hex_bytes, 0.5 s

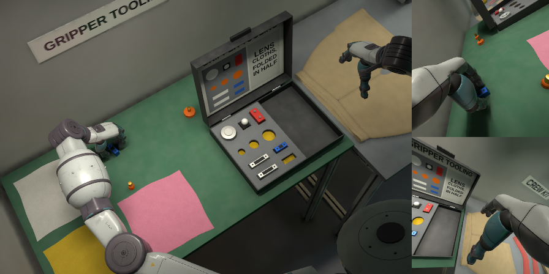R 416 1162 866, 0 100 0, -27 0 96, 119, tips 21 -14 152, 30 130 154, 6 130 155. L -402 1459 785, 0 100 0, -68 -1 -73, 38, tips 21 -28 153, 29 -87 155, 6 -87 154. Base. Camera 1490, -4 87 49, 100 4 0

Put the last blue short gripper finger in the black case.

800800800800800800000800800800800800800800800800800800800800800800D4F800777800800881801800871801800800800
